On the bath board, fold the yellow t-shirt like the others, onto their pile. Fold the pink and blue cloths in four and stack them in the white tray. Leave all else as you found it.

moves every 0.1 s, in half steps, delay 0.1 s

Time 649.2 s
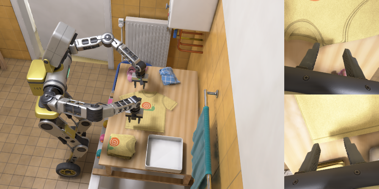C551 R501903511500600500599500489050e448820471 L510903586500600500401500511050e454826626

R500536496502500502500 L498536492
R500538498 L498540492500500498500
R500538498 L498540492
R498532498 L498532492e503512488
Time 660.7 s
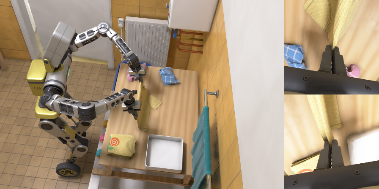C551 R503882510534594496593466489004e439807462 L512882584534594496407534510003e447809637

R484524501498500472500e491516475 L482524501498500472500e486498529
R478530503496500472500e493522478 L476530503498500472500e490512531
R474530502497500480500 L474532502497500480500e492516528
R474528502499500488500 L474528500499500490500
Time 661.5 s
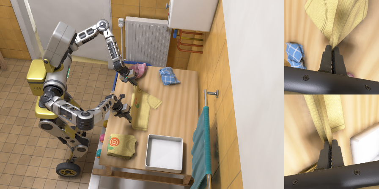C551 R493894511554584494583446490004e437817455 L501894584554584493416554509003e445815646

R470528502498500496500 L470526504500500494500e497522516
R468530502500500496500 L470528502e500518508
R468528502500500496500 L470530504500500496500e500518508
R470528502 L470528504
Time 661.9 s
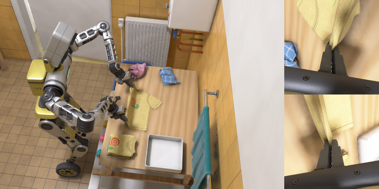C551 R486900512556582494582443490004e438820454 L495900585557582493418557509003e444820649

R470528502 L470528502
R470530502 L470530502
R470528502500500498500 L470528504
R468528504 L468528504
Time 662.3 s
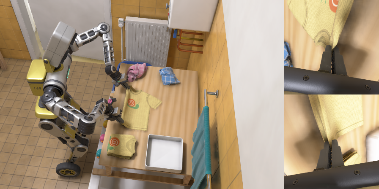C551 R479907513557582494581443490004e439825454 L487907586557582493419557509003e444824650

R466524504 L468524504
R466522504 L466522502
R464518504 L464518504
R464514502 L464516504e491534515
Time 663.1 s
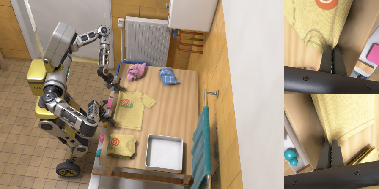C551 R467913514557582494581443490004e440832455 L476913587557582493419557509003e442832654

hold
L500500500
hold
R500500500500500500514 L500500500500500498514
hold
L500500500500500500500
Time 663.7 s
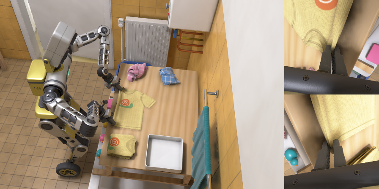C551 R467913514557582494581443490018e440832455 L476913587557582493419558509017e442832654

hold
L500500500
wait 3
R494494502e502494504 L492494502
R486486501e502488506 L484488503
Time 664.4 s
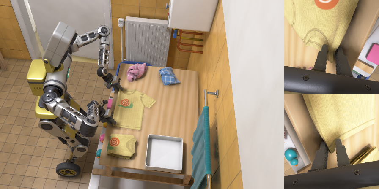C551 R467913514557582494581443490018e440831455 L476913587557582493419558509017e442832654

R478478503 L478478503
R476472501 L476472503500500502500
R484468501500500506500 L482468501502500506500
R492466502499500512500 L492468500501500512500
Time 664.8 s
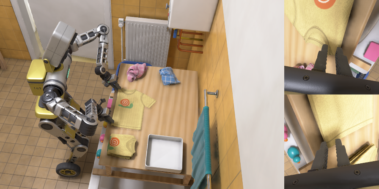C551 R463908514557582494582443490018e439827454 L471908588556582493418557509017e441829656

R500466500501500516500 L500466500501500516500
R500466498501500520500 L502466500503500520500
R502470498501500518500 L502470500503500518500
R502478500501500512500 L500478500501500512500
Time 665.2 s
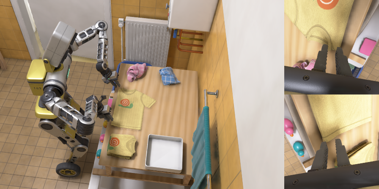C551 R462900514545589494589455490018e436820452 L471900588545589495411545510017e439822657

R500488502502500506500 L500488500500500506500
R500496502
hold
hold
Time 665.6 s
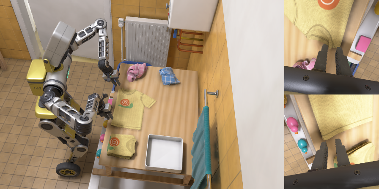C551 R462898515542591495590458490018e435819451 L471898588542591495410542510017e439820657

R512500499500500504532 L514500499502500504532
R528502496501500510500 L528500498501500510500
R544502495503500516500 L544502495501500516500e513488479
R554504493503500520500 L554504495503500520500
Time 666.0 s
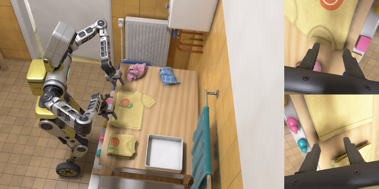C551 R468898514536593496593464489050e435819451 L476899587536593496407536510049e440819654

R558504493503500520500e509494515 L560504496503500520500
R558508493503500520500 L558506495501500522500
R556508493501500520500 L556508495501500522500
R554510493501500522500 L556510495503500520500
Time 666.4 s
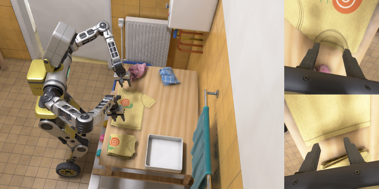C551 R480900512521598497597479489050e437819454 L488900586520598497403520511049e445820647

R556514495503500520500 L558514495503500518500
R558518495503498516500 L560518496503500516500
R558526493501498514500 L560526496501500514500
R556534493501500514500 L556534495501500514500
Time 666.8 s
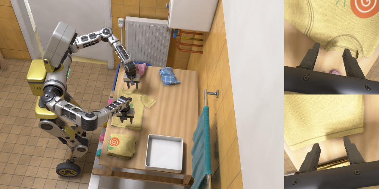C551 R492904511507600499599493489050e443824461 L501904585507600499401507511049e451827636

R542542495501500512500 L542542497501500512500
R526546498502500508500 L526546498502500508500
R512542499500500504500 L512542501502500504500
R506534498 L506534500
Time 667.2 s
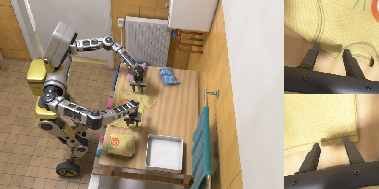C551 R499914510500600500599500489050e447831467 L507914584499600501401499511049e454835627

R502520498 L504520500
hold
R500500500
hold
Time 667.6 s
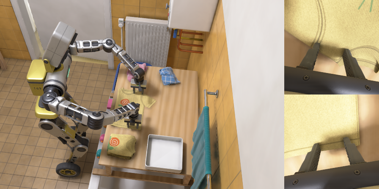C551 R499916510500600500599500489050e448833468 L508915584500600501401500511049e454837626

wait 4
R500502500 L500504500
R500506500 L500506500
R500510500 L500506500
R500510500 L500506500
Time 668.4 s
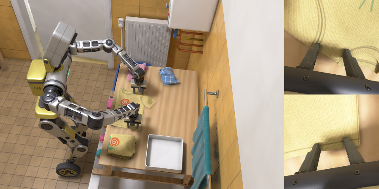C551 R499916510500600500599500489050e448833468 L508916584500600501401500511049e454837626

R500510500 L500506500
L500508500
hold
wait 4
R498510500500500500492 L498508502500500500492
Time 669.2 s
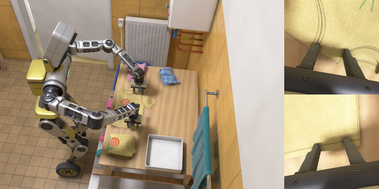C551 R499916510500600500599500489049e448833468 L508916584500600501401500511049e454837626

R494510502 L494508502
R492510502500500500492 L490508501500498500492
R488510501 L490508501
R488510499500500502492 L490508501500500500492
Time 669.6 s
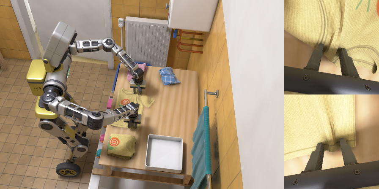C551 R498916510501600500599499489026e447833467 L506916584500600500401500511027e454837627

R488510499 L488510501
R488510499500500502492 L490510503500500502492
R486510499 L488508503
R488510499500500500492 L490510503500500500492
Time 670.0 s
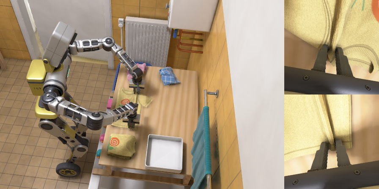C551 R496916510500600500599500489018e447833466 L504916585500600500401500511018e454836629

R488510499 L488510501
R490510499500500502496 L490510501502500502496
hold
R496508500500500502497 L498510502500500502497
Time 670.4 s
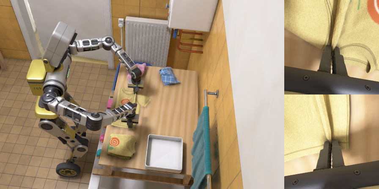C551 R495916511501600500599499489004e446832465 L503916585500600500401500511005e454836630

hold
hold
R498510498
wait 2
R496500498 L496502502
R494490500 L494492504
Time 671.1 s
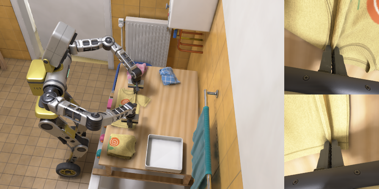C551 R494916511500600500599500489003e446832465 L503916585500600500401500511003e453836630

R494476500 L494476504502502500500
R492464500 L492464504
R490460499 L490460501
R488462501500502502500 L488462501
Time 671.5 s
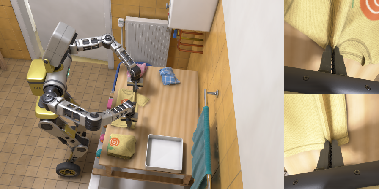C551 R492909511500600500599500489003e445828463 L501909585500600501401500512003e453831633

R486464501 L488462501
R486464501 L486462501
R484464501 L484462503
R482464503 L480464503
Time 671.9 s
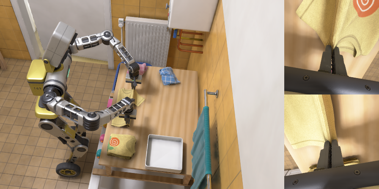C551 R489901511500600500599500488003e443824461 L497901586500600501401500512003e451827637

R480464503 L478466503
R476466501 L478466503
R476468501 L476468501
R474472502 L474470502
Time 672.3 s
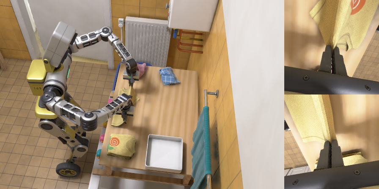C551 R485894511500600500599500488003e440820458 L493894586500600501401500512003e449822640

R472472504 L472472502
R470474504 L470474502
R468474502e487480489 L468476502
R466476502e487478491 L468476504
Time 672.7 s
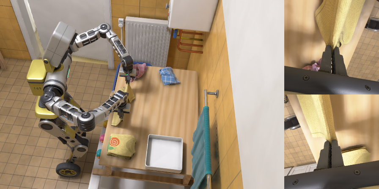C551 R477888512500600500599500488003e438817455 L486888587500600501401500512003e446818645

R466478504e487484489 L468476504
R466480502 L466478504
R466480502 L466480504
R466482504 L466482504e485482515
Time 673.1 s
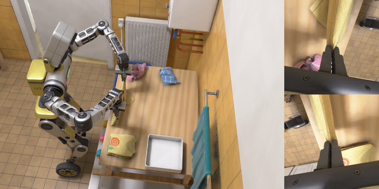C551 R470883513500600500599500488003e434814453 L478883588500600501401500512003e443815649

R472486504 L472486502
R480490503 L480492503
R490494501 L490496501
R496498500
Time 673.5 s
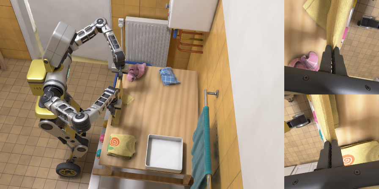C551 R466881514499600500599501488003e433813451 L475882588500600501401500512003e441813651

hold
hold
hold
hold
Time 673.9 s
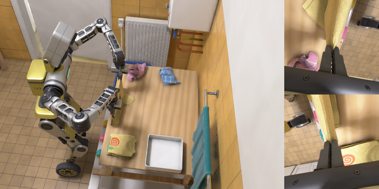C551 R466881514499600500599501488003e433813451 L475882588500600501401500512003e441813650

hold
hold
hold
hold
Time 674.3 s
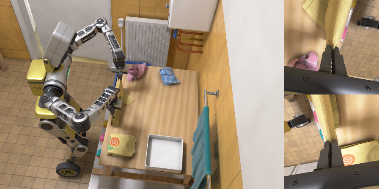C551 R466881514499600500599501488003e433813451 L475882588500600501401500512003e441813650

hold
hold
hold
R498502500500500506500 L496502500502500506500
R494504502501498514500 L494504500501500514500
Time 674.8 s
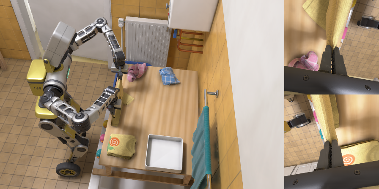C551 R466881514499600500599501488003e433813451 L475882588499600501401499512003e442813650

R494508502503498524500 L494508500501500524500
R496514502502500528500 L496512502502500528500
R498520500502500528500 L498518500502500528500
R504522500503500524500 L504522500503500524500
